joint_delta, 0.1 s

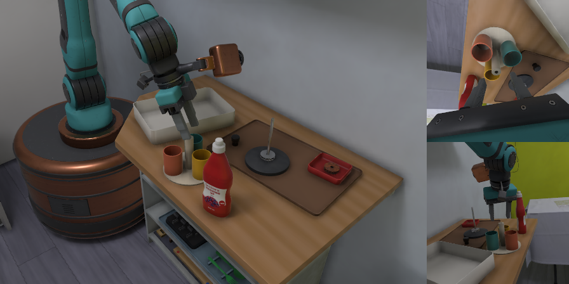R joints 5 7 109 17 49 -49, 758 -10 809, 28 20 -94, -57 82 0, 52. Camera 1363 -460 1287, -62 54 -57, 65 76 2

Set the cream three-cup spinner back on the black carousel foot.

R500502503501496498500
